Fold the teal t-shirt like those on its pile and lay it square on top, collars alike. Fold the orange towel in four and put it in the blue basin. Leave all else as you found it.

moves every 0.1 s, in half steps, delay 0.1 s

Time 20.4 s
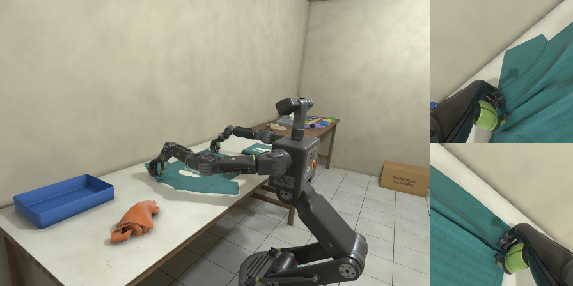C516 R509656739498600501418498557013t516536623i521564625m504565625r488561622l472563609e600609694 L424656617498600501583502444016t515467624i521436626m504436625r488436622l473434609e497610546

Rt502522490i499487495m500492497r500498500l500498500 Lt503474490i500512496m500507498
Rt502521490i499487495m500493498r500498500l500498500 Lt503475489i499513496m500507498
Rt502520490i499486495m500493498r500498500l500498500 Lt503481490i499512496m500506498r500501500l500501500
Rt502520489i499485495 Lt503481490i499514495m500505498r500502500l500502500
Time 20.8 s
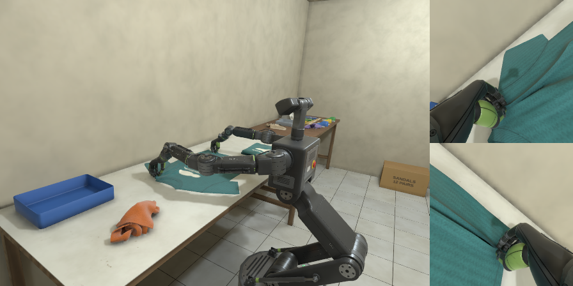C516 R509657739498600501418498557000t517545621i521560624m504560624r488559622l472561609e600609694 L424657617498600501583502444000t516454620i521441624m504442623r488441622l472439609e497610546

Rt502521489m500494498r500498500l500498500 Lt503481490
Ri499484494m500493498 Lt503480490i499515494m500505498r500502500l500502500
Rt502522489i500483494r500498500l500498500 Li499516494r500502500l500502500
Rt503522488 Lm500505498
Rt503523488i500482493m501493497r500498500l500498500 Lt503480489i500517494m500506498r500502500l500502500
hold
Lt503479489
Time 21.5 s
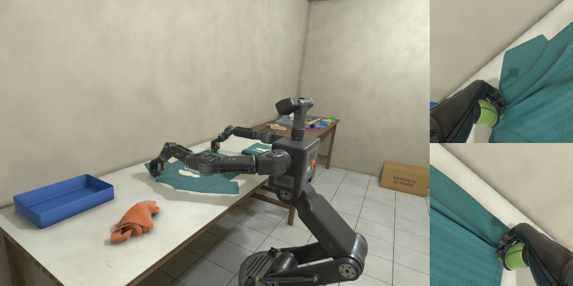C516 R509656739498600501418498557000t517546621i521560625m504558624r488555622l472557609e600609694 L424657617498600501583502444000t516453620i521441625m504444623r488445622l472443609e497610546

Rm500493497 Li499517493r500501500
Lm501505498
R502494498 L502492500m501506498l500501500
R502486498 L502484498502502500500t503478488i498518493
R502474500500500502500 L502472498
R502462498e502478502 L502462498502500502500r500501500e498478498
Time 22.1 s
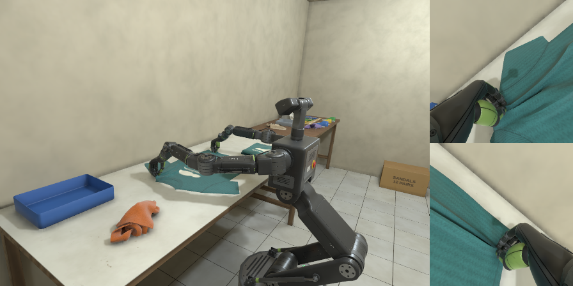C516 R509655739499600501418498557000t517546621i521560625m504558624r488555622l472556609e600608694 L424655617498600502582502443000t516453621i521440625m504445624r488446622l472444609e497609546

R502452498502500502500 L504454498i500519493
R502448500502500502500r500499500 L504450496502500502500l500501500
R502448498503500506500 L504448498503500506500
R502450498507500509500 L502450498505500509500t503477488m500506498
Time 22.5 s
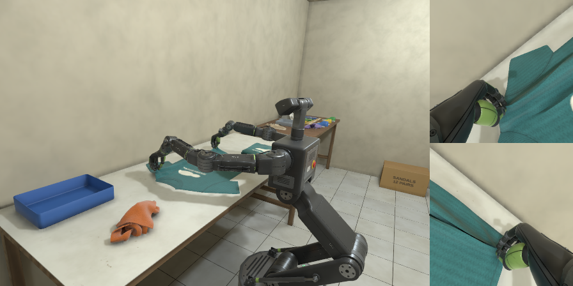C516 R508645739496600502418496556000t517546621i521560625m504558624r488554622l472556609e600604695 L424645617496600503582505443000t516453621i522441625m504445624r488447622l472445609e497605544

R502450500507500511500 L502450498507500511500m500506497r500501500
R500450500507500511500 L500448500507500511500i498519492
R498450502507500511500 L500448500507500511500t503477487i498520492m501507497l500501500
R498448502507500511500 L498450500507500511500
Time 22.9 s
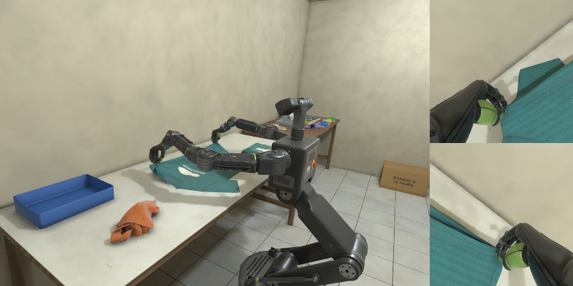C516 R508635740489599508418486556000t517546621i521560625m504558624r488554622l472556609e605601697 L424634617489599508582514444000t516452621i521440626m504446624r488448622l472445609e496602540

R498448502507500511500 L498452502509500511500
R498450502507500511500 L498450502509500511500m500506497r500501500
R496450504509500511500 L496450502507500511500t503476487
R496450504509500511500 L496450504507500511500
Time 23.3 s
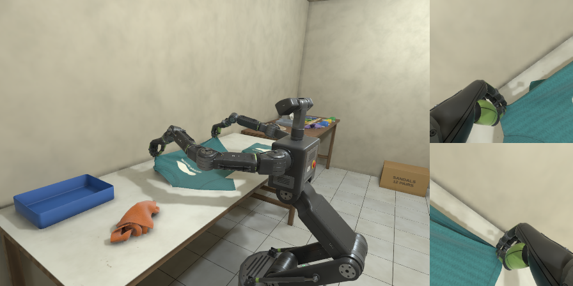C516 R506623741480597514420475555000t517546621i521560625m504558624r488554622l472556609e607598698 L422623618480597514580525445000t516452621i521440626m504446624r488448622l472446609e496599537

R494452503507500511500e500480498 L495450506507500511500e502482498
R493452505507500511500 L494450503507500511500
R495454506507500509500 L494456503507500509500
R496462504505500509500 L496464504507500509500
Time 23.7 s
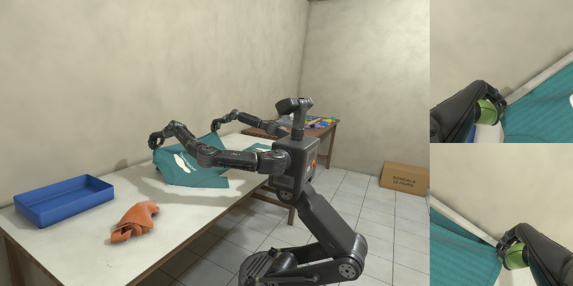C516 R504614742473595518422468553000t517546621i521560625m504558624r488554622l472556609e608595698 L420614619473595518578533447000t516452621i521440626m504446624r488449622l472446609e496596537

R496470502503500506500t502523488 L498470502505500507500
R498480502504500504500 L498478500504500504500
R500488500i499481493 L500488500
Rm501492497
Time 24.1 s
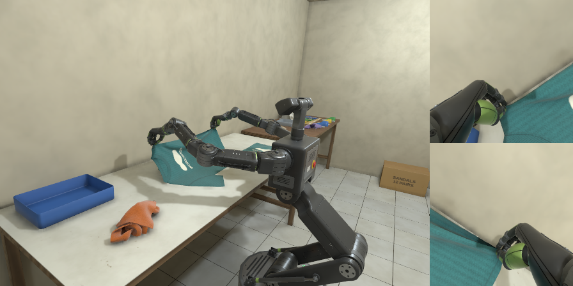C516 R503609743469593521423463552000t517546621i521560625m504558624r488554622l472556609e607593698 L419609620469593522577537448000t516452621i521440626m504446624r488449622l472446609e496595537

Rl500499500
Rt502524487
Ri499481492r500499500
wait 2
R502500498i500480492
hold
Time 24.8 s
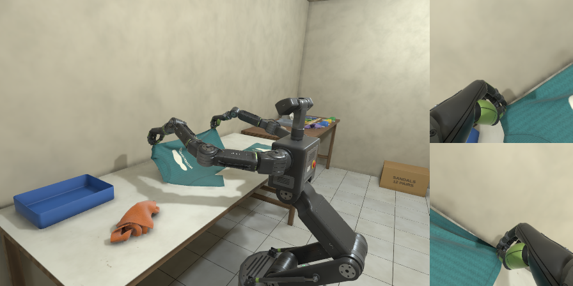C516 R503609743469593521423463552000t516546622i519560626m505557625r488553622l472555609e607593698 L419608620469593522577538448000t516452621i521440626m504446624r488449622l472446609e496595537

hold
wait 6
R500490500502500502500 L500490500500500502500
R498482502504500504500 L498482502502500504500
R496474504505500507500 L496474504505500507500
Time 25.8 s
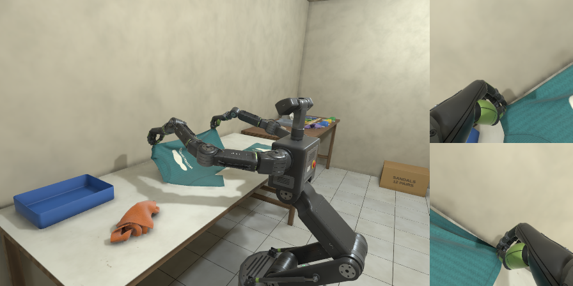C516 R503608743468592522424462552000t516546622i519560626m505557625r488553622l472555609e607593698 L419608620469592522576538448000t516452621i521440626m504446624r488449622l472446609e496594538

R493468505505500509500 L491468505507500509500
R489462507507500511500 L489462507507500511500
R487456509509500513500 L487458509507500513500
R489456509509502513500 L487456509509500513500
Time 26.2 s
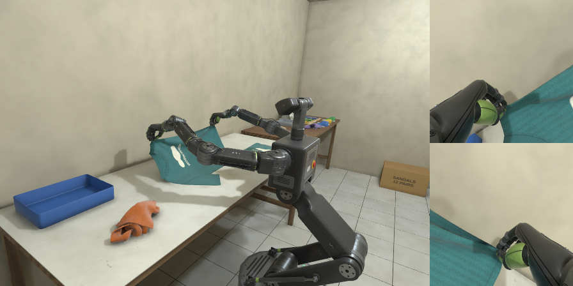C516 R500602745463590525426455550000t516546622i519560626m505557625r488553622l472555609e606592697 L417602622463590525574544449000t516452621i521440626m504446624r488449622l472446609e497593539

R489456509509502511500 L487456509509500513500
R487456509509500511500 L487456509509500513500
R487456509509500513500 L487456509509498513500
R487456509509500513500 L487456509509498513500
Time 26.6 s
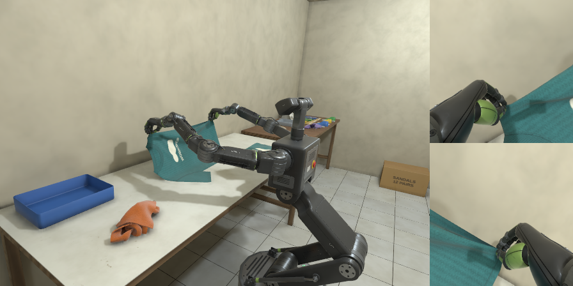C516 R497593747456584531431446548000t516546622i519560626m505557625r488553622l472555609e603589695 L413592624455584531569554452000t516452621i521440626m504446624r488449622l472446609e497591542

R487456509509500513500 L487456509509500513500
R489456509509500513500 L487456509509500513500
R489456509509500513500m500492496 L489456509509500513500
R489460507509500511500 L489460507509500511500
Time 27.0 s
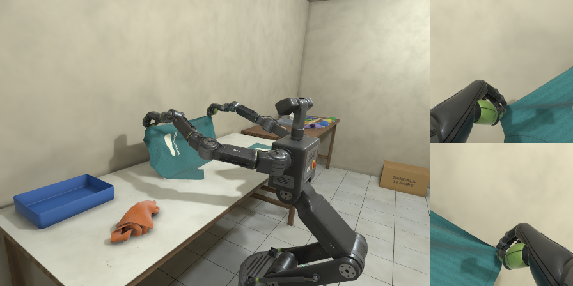C516 R492582750447577536437436544000t516546622i519560626m505557625r488553622l472555609e598587692 L409582627447576536563564457000t516452621i521440626m504446624r488449622l472446609e498588547

R491466505507500509500 L491466505507500509500
R496474504505502507500 L494474503505500509500
R498480502503502506500 L498480504503500506500
hold
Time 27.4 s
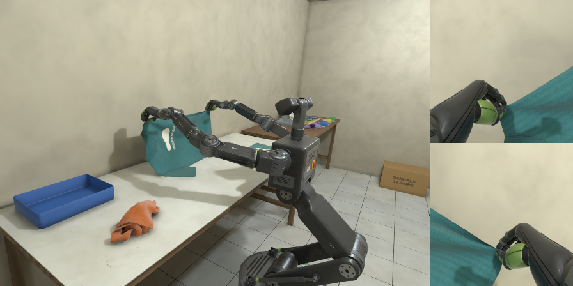C516 R490576752443572539441431541000t516546622i519560626m504557625r488553622l472555609e596585690 L406576629442571540559570460000t516452621i521440626m504446624r488449622l472446609e499587549

hold
hold
hold
hold
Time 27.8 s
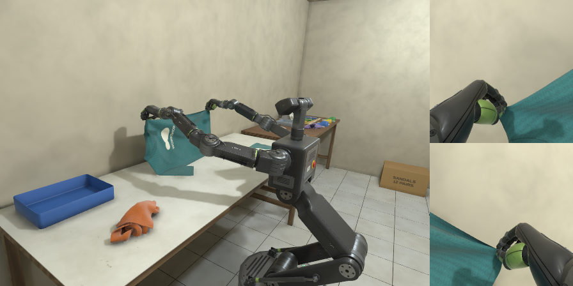C516 R490575752442571540442429541000t516546622i519560626m504557625r488553622l472555609e595585690 L406575629442571540558571460000t515449620i521443625m504447624r488449622l472446609e499586550

hold
hold
hold
L504496496
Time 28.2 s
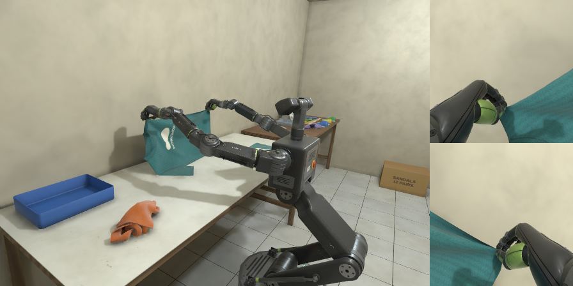C516 R490575752442571540442429541000t516546622i519560626m504557625r488553622l472555609e595585690 L406575629442571540558571460000t515449620i521443625m504447624r488449622l472446609e499586550

hold
hold
hold
hold
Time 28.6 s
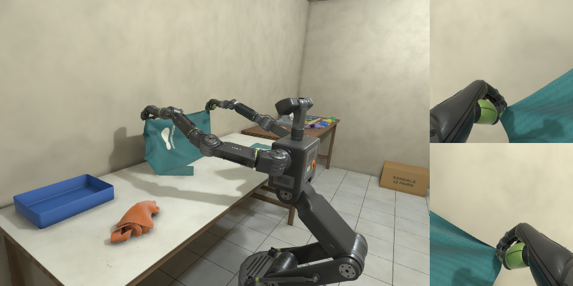C516 R490575752442571540442429541000t516546622i519560626m504557625r488553622l472555609e595585690 L406575629442571540558571460000t515449620i521443625m504447624r488449622l472446609e499586550

hold
hold
R502496496 Le502492502
R502492496e498490498 L504492498e502488502
R504482496e500480498 L502482496e502482504
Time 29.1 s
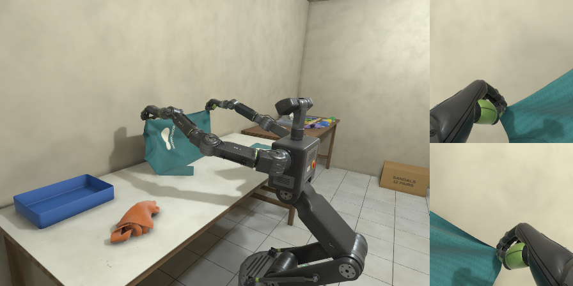C516 R490575752442571540442429541000t516546622i519560626m504557625r488553622l472555609e595585690 L406575629442571540558571460000t515449620i521443625m504447624r488449622l472446609e499586550

R504468496e498472498 L502472498e501474506
R504462496e496464498 L504462498e501464506
R502452496e492456495 L504452498e501456508
R504446498e489452491 L502446496e503452510
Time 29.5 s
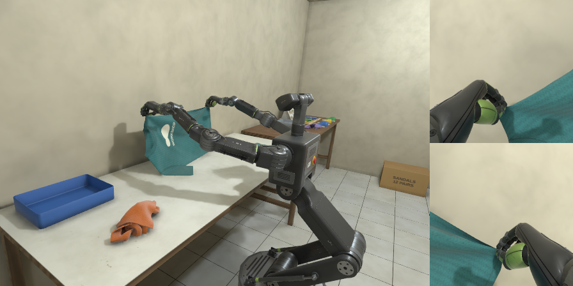C516 R490568752442571540442429541000t516546622i519560626m504557625r488553622l472555609e595578690 L406568629442571540558571460000t515449620i521443625m504447624r488449622l472446609e499580550

R504450496e493454493 L504448498e503454508
R504456496e494460495 L504456498e501460506
R504458498e494462497 L504458498e501460506
R504458496e494460497 L504456498e501458506
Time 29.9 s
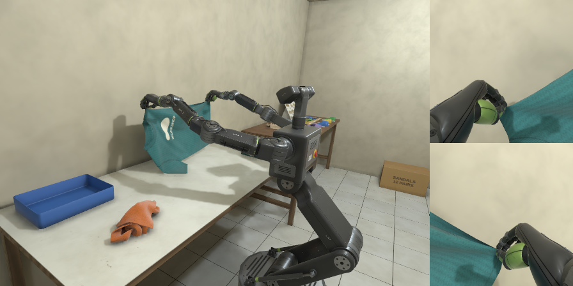C516 R490558752442571540442429541000t516546622i519560626m504557625r488553622l472555609e595568689 L406558629442571540558571460000t515449620i521443625m504447624r488449622l472446609e499570550

R504460496e496462498 L504458498e501462506
R504458496e494460497 L504458496e501462506
R504458496e494460497 L504460498e502462504
R504458496e494460497 L504458498e501460506
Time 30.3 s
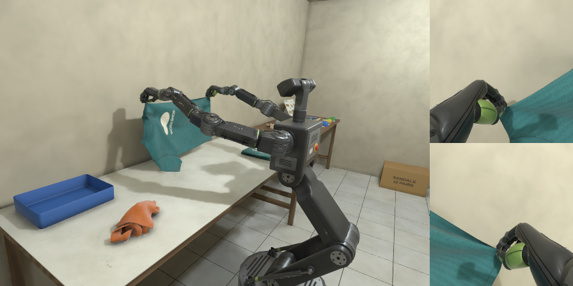C516 R490548752442571540442429541000t516546622i519560626m504557625r488553622l472555609e595557689 L406548629442571540558571460000t515449620i521443625m504447624r488449622l472446609e499559550

R504458496e494460495 L504456498e501460506
R504456496e494460495 L504456496e501458506
R504454496e492458495 L506454497e501458506
R504456496e494458495 L506454497e501458508
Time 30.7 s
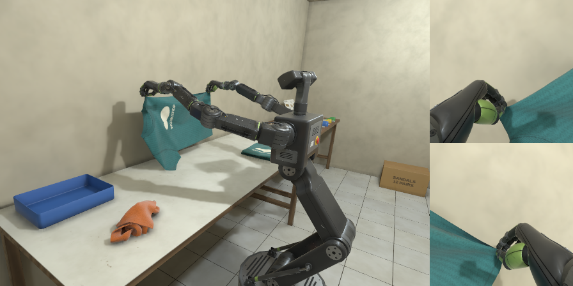C516 R489539752442571540442429541000t516546622i519560626m504557625r488553622l472555609e595548689 L406538629442571540558571460000t515449620i521443625m504447624r488449622l472446609e499550550

R504458496e494460497 L504458496e501460508
R506458497e494460497 L504458498e501460508
R506458497e494460497 L504458498e501458508
R504464496e496464500 L504464496e499462506
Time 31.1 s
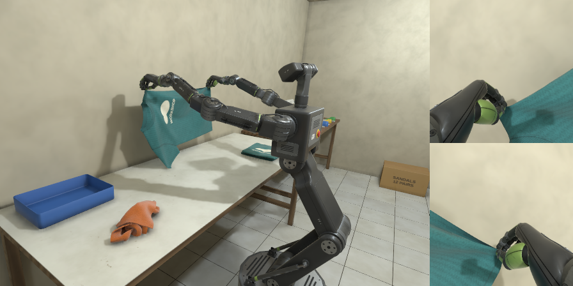C516 R489530752442571540442429541000t516546622i519560626m504557625r488553622l472555609e595539689 L406530629442571540558571460000t515449620i521443625m504447624r488449622l472446609e499541550

R505474494e500472502 L504474496e498472502
R505486494e498486500 L504486496e500484504
hold
hold
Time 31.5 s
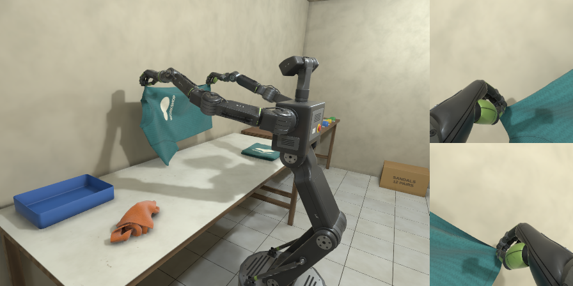C516 R489527752442571540442429541000t516546622i519560626m504557625r488553622l472555609e596535690 L406526629442571540558571460000t515449620i521443625m504447624r488449622l472446609e499537549

hold
hold
hold
hold
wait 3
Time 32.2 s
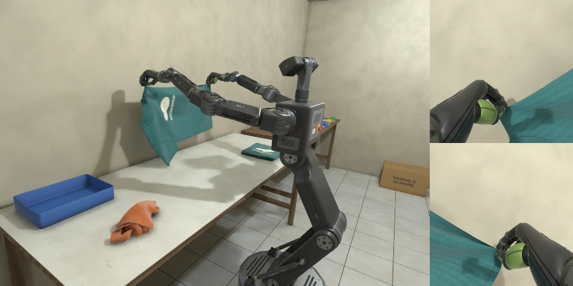C516 R489527752442571540442429541000t516546622i519560626m504557625r488553622l472555609e596535690 L406526629442571540558571460000t515449620i521443625m504447624r488449622l472446609e499537549

hold
R513498491502498500500 L513498493
R522502486 L519502488
R530508481 L530508481
R537512474 L539512476
